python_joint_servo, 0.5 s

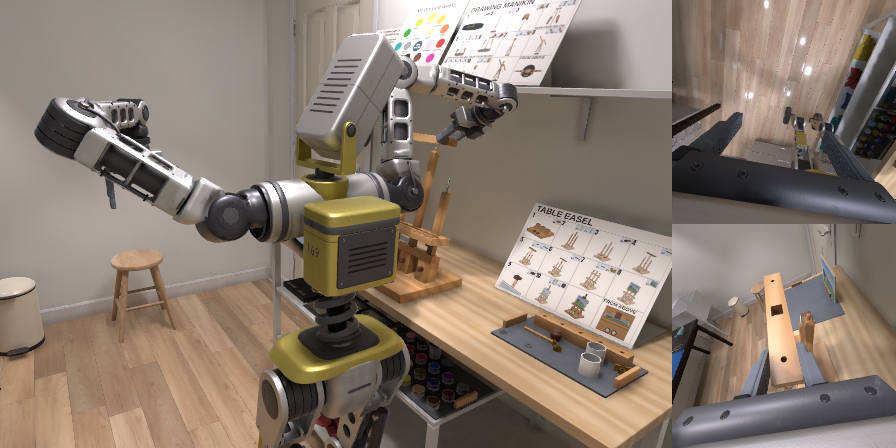R joints 159 7 68 106 -114 -111 71, 186 -502 468, 80 12 -58, -1 -98 -21, 36. L joints -20 126 35 105 125 -90 32, 382 315 329, 0 0 -100, 0 -100 0, 110. Torso joints 465. Base. Camera -783 502 612, 80 -52 -29, -54 -84 3
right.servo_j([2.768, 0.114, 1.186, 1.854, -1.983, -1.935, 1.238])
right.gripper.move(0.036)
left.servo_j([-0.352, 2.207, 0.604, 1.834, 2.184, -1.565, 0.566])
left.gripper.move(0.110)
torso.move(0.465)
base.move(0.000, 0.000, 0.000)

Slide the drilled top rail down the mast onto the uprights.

right.servo_j([2.786, 0.205, 1.207, 1.751, -1.950, -1.924, 1.258])
right.gripper.move(0.000)
left.servo_j([-0.351, 2.205, 0.603, 1.834, 2.183, -1.565, 0.565])
